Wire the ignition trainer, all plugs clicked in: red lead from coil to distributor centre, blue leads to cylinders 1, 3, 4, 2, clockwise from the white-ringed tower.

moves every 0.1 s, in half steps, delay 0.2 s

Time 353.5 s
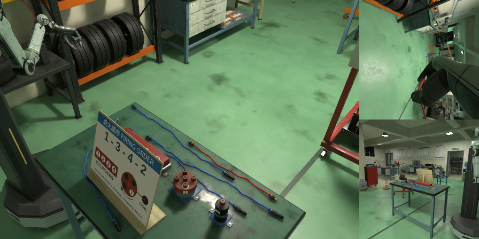C540 R327736728553579468551500586020t519528648i520584650m508552589r487548579e274724642

B515500493
B519500491
B523500490
B526500489
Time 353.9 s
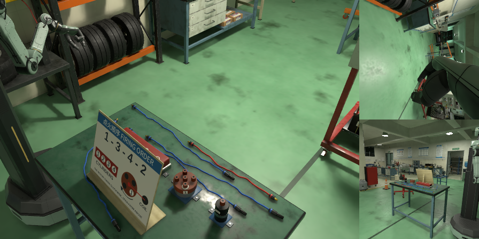C540 R333736732552579467553500585020t519528648i520584650m508552589r487548579e278724647

B529500487
B533499485
B536499484
B539499484
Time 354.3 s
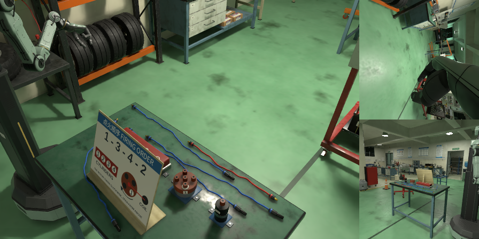C540 R345736740550579465557500582020t519528648i520584650m508552589r487548579e287724657

B543499483
B546499481
B548499480
R502500499 B550499479
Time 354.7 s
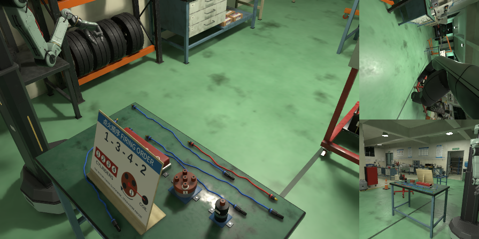C540 R363736750548579462561500579020t519528648i520584650m508552589r487548579e300724670

B553499478
B555499476
B557499475
B560499475
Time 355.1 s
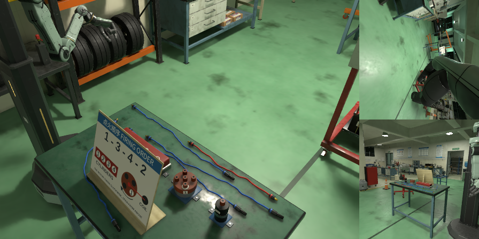C540 R387736762546579459566500575020t519528648i520584650m508552589r487548579e318724687

B561498474
B562498472
B564498474
B565498474
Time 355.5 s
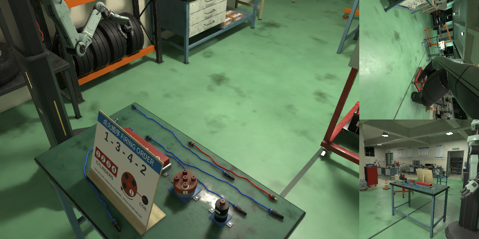C540 R415736773542579455572501569020t519528648i520584650m508552589r487548579e340724704

B565498473
B566498473
B567498472
B567498472
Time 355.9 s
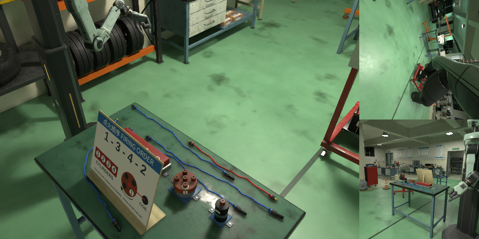C540 R446736783538579452578501563020t519528648i520584650m508552589r487548579e366724720

B566498472
B566498472
B566498473
B566498473
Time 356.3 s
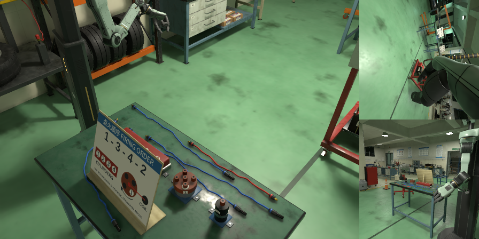C540 R478736790534579449583501555020t519528648i520584650m508552589r487548579e393724734

B564498473
B563498474
B562498475
B560499475
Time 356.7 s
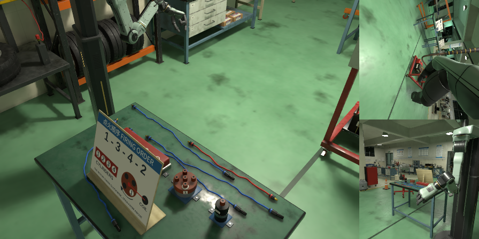C540 R510736794529579446588501548020t519528648i520584650m508552589r487548579e420724746

B558499476
B556499475
B555498476
B553499477
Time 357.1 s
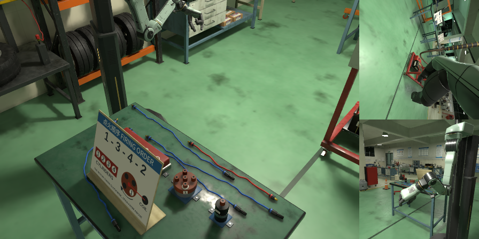C540 R539736795525579444591501541020t519528648i520584650m508552589r487548579e446724754

B550499480
B547499480
B544499481
R498500501 B541499483
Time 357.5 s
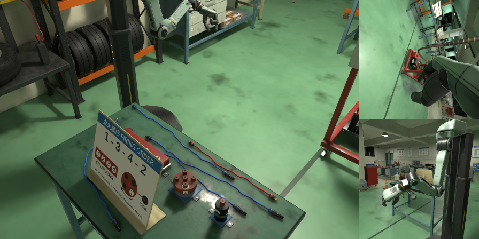C540 R565736794521579442594501535020t519528648i520584650m508552589r487548579e469724760

B538499484
B535499485
B532499487
B529499489
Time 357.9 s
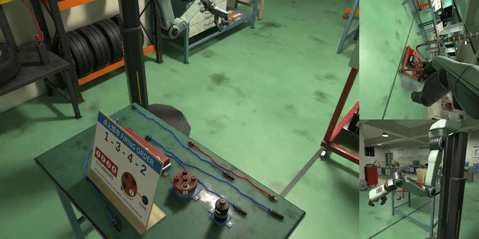C540 R584736792518579441595501530020t519528648i520584650m508552589r487548579e486724763

B525499491
B521500493
R498498499 B518500494
B514500493
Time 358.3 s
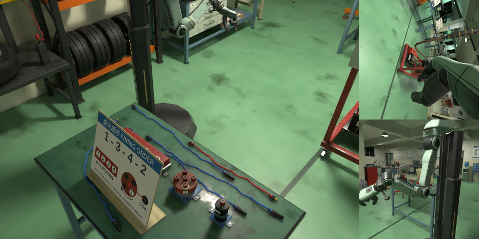C540 R597736791516579441596501527020t519528648i520584650m508552589r487548579e498724765

B510500494
B506500496
hold
hold
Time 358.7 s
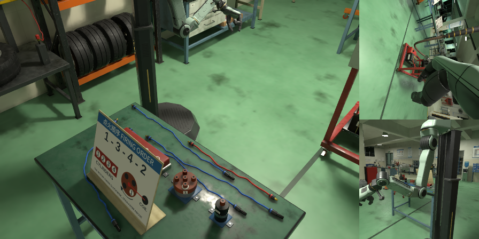C540 R602736790515579441597501526020t519528648i520584650m508552589r487548579e503724765

hold
hold
hold
hold
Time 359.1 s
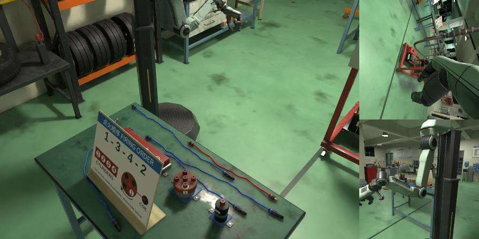C540 R602736790515579441597501525020t519528648i520584650m508552589r487548579e503724765

hold
hold
hold
B503500496
B506500491
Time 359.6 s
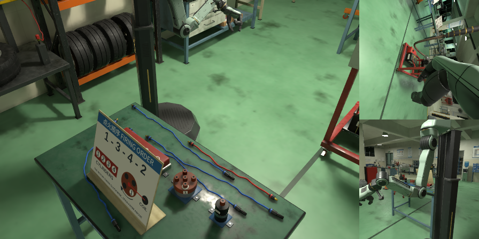C540 R602736790515579441597501525020t519528648i520584650m508552589r487548579e503724765

B509500487
B512500483
B515500479
B518500475
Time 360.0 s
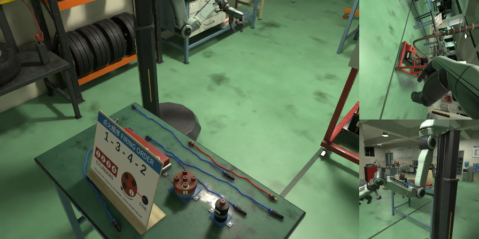C540 R607736785513579440598500521020t519528648i520584650m508552589r487548579e507724765

R501500498 B522499470
B524499465
B527499463
B529499459
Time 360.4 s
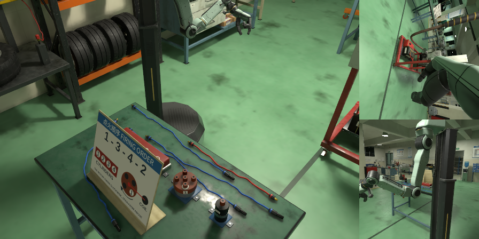C540 R619736773507579439599500512020t519528648i520584650m508552589r487548579e518724762

B532499454
B534499450
B536498447
B538498443
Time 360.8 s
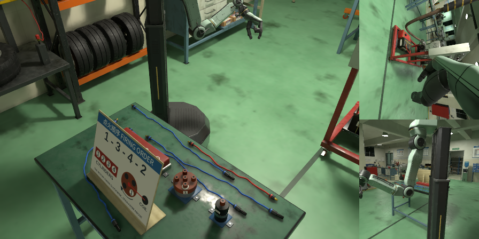C540 R635736753498579439600500498020t519528648i520584650m508552589r487548579e533724757

B540498442
B542498440
R499500498 B544497437
B544497435
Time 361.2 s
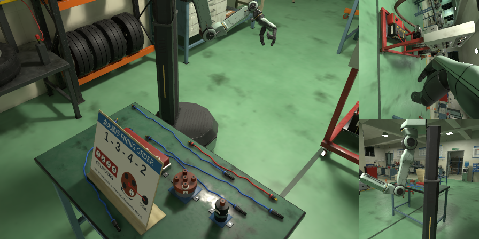C540 R651736725487579440598501480020t519528648i520584650m508552589r487548579e552724747

B545497434
B546497434
B547497432
B547497432
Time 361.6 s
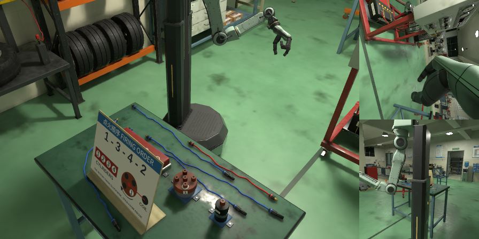C540 R662736690475579444592501460020t519528648i520584650m508552589r487548579e570724732

B548497430
B548497430
B547496431
B547496432
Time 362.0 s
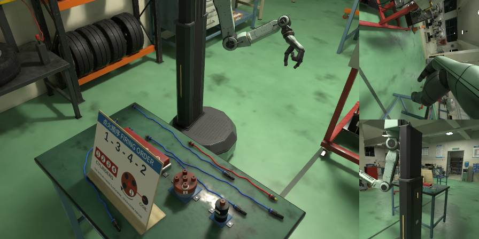C540 R667736651464579451581501441020t519528648i520584650m508552589r487548579e585724712

B546497435
B545497436
B544497436
B543497437
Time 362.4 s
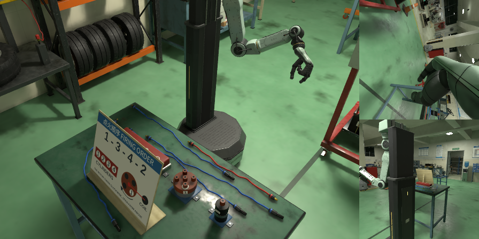C540 R663736614454579459567501426020t519528648i520584650m508552589r487548579e595724691

B542497440
B540497443
B538497446
B536497449
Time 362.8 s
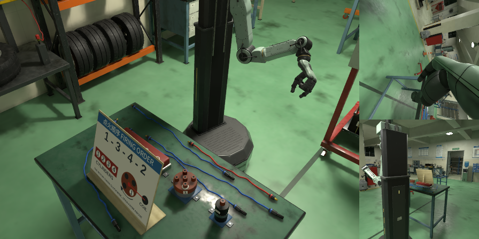C540 R652736581447579469551501414020t519528648i520584650m508552589r487548579e601724669

B534498453
R500500500 B531498458
B529498460
B526498464
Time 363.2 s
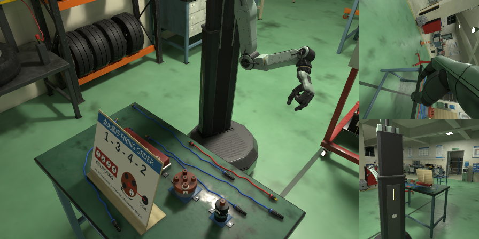C540 R639736556443579478537501407020t519528648i520584650m508552589r487548579e602724651

B523499470
R501498502 B521499474
B518499476
B515499480
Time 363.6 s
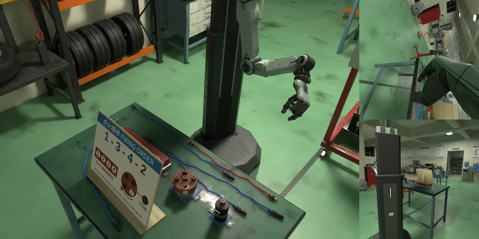C540 R627736540441579484527501404020t519528648i520584650m508552589r487548579e601724638

B512499485
R501500502 B508499488
B505499492
hold
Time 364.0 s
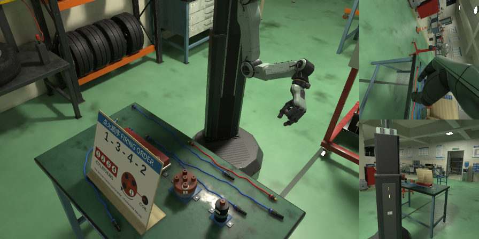C540 R622736532440579487522501402020t519528648i520584650m508552589r487548579e601724632

R501498502 B502499494
B506499486
B511499477
B515499472
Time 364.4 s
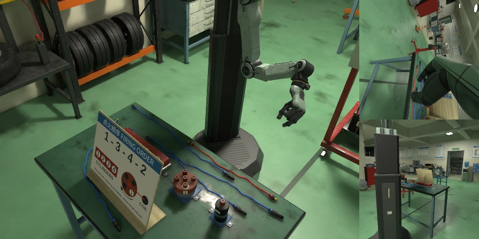C540 R619736530440579488519500402020t519528648i520584650m508552589r487548579e600724630

B519499466
R498502499 B523499459
B526498454
B528498450
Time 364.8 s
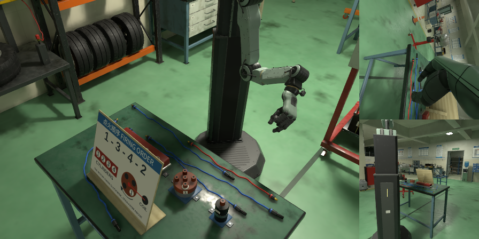C540 R602736519439579496507500400020t519528648i520584650m508552589r487548579e596724620

R498500499 B531498448
B532498445
B531498444
B531498445
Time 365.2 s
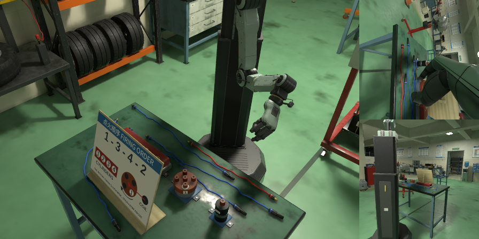C540 R575736504439579508488501401020t519528648i520584650m508552589r487548579e588724605

B530499447
B528499451
B525499454
B522499459
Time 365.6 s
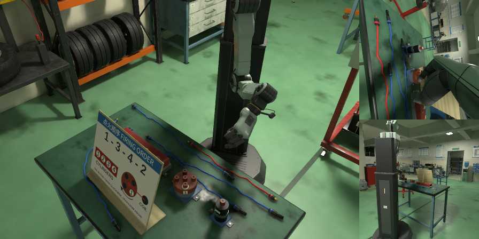C540 R546736495442579519471501404020t519528648i520584650m508552589r487548579e577724592

B519500466
R502498501 B515500474
B510500481
B505500488
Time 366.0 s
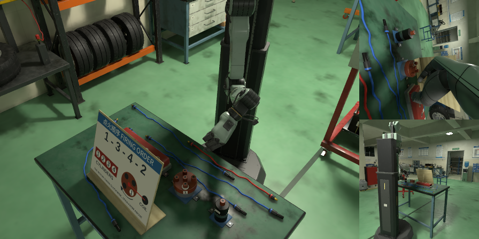C540 R527736492444579525460501408020t519528648i520584650m508552589r487548579e569724585

R502498501
R502498501
hold
hold
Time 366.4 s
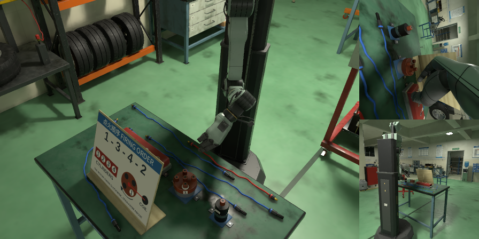C540 R525736491444579526458501409020t519528648i520584650m508552589r487548579e568724583

hold
hold
hold
hold
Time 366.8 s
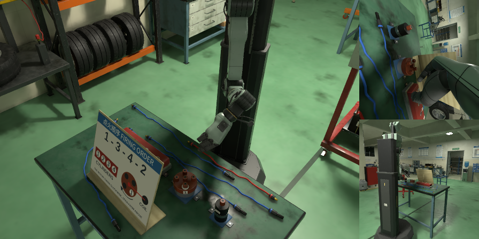C540 R524736492444579526458501409020t519528648i520584650m508552589r487548579e568724584

hold
R495474504500502500500
R486450508500506500500
R461454524500514500500
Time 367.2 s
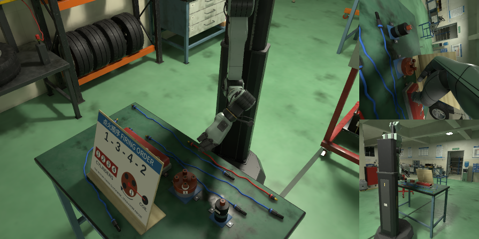C540 R524734492445579526458501409020t520528649i520584650m508552589r487548579e568724583

R436470543500520500500
R420486552500524500500
R414498555500528500500
R415506557498530501500
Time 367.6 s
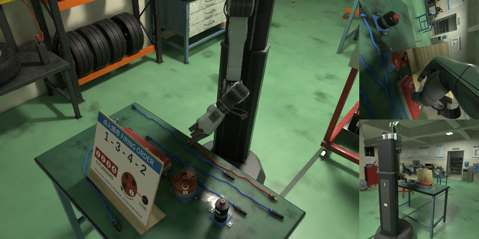C540 R511727500449579533446500416020t520528649i520584650m508552589r487548579e565723581

R415510557498532501500
R413512556501534502500
R413514556501534502500
R414514555500534500500
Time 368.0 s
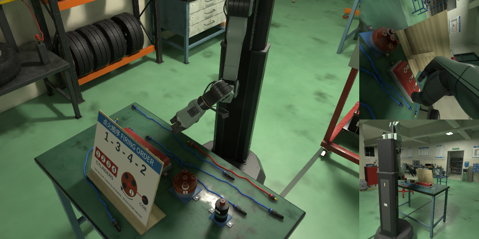C540 R492729513459580544427500432020t520528649i520584650m508552589r487548579e560723582

R416512553499536502500
R416512553499536502500
R418514554500536500500
R418514554500536500500
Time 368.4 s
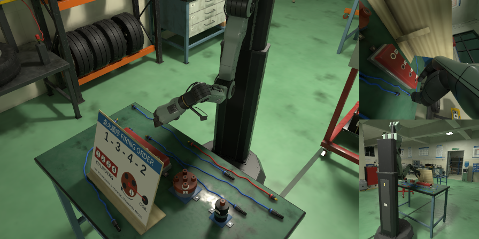C540 R474732526472580553411500454020t520528649i520584650m508552589r487548579e553722579

R416514553499534502500
R416512553499534502500
R416512555499536502500
R414512555499536502500
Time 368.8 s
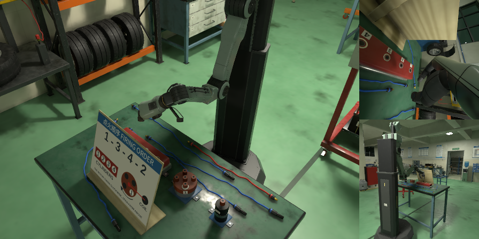C540 R456735538488581558402500480020t520528649i520584650m508552589r487548579e543718576

R413514556498534501500
R411514558500532500500
R412512560501532502500
R411512558499530502500
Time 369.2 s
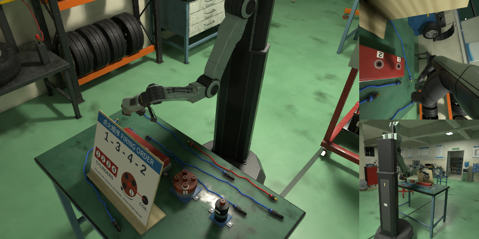C540 R438738551505581558400501507020t520528649i520584650m508552589r487548579e529712572

R415512557499528502500
R420512554499524502500
R425512550499520502500
R434510543499516502500
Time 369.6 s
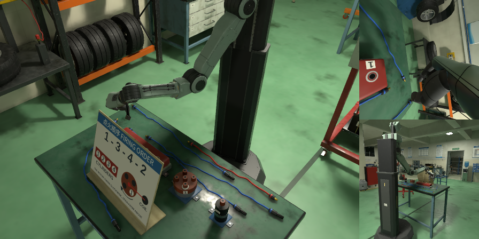C540 R420741563517581555404501529020t520528648i520584650m508552589r487548579e513703571

R442508536499512502500
R455506530
R465506523
R481504512
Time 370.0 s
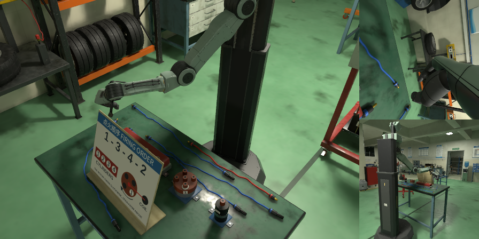C540 R407743572522582553408501538020t520528648i520584650m508552589r487548579e501693572

hold
R499500498500500500500
hold
hold
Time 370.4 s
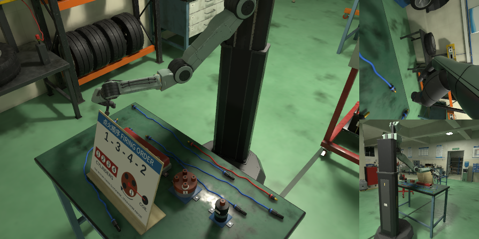C540 R405743574522582553407500538020t520528649i520584650m508552589r487548579e499691573

R500502500
R500510500e502512501
R502524499e502526501
R502538499e502538499
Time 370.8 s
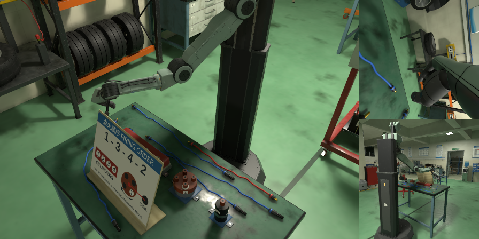C540 R405744574522582553407500538020t520528649i520584650m508552589r487548579e499692572

R500548500e500542500
R500552500e500542500
R500546500e500540500
R500540500e500540500
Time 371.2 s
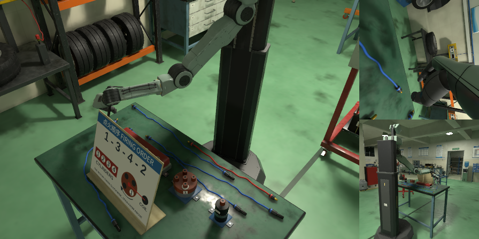C540 R405754574522582553407500538020t520528649i520584650m508552589r487548579e499701572

R500536500e500542500
R500530500e502544501
R500518500e502534501
R500506500
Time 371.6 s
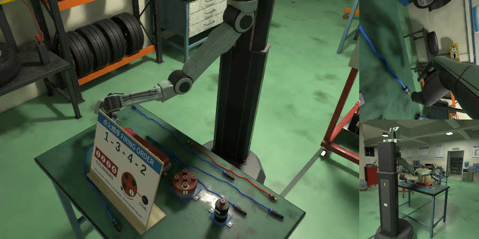C540 R405763574522582553407500538020t520528649i520584650m508552589r487548579e499710572

hold
hold
hold
hold
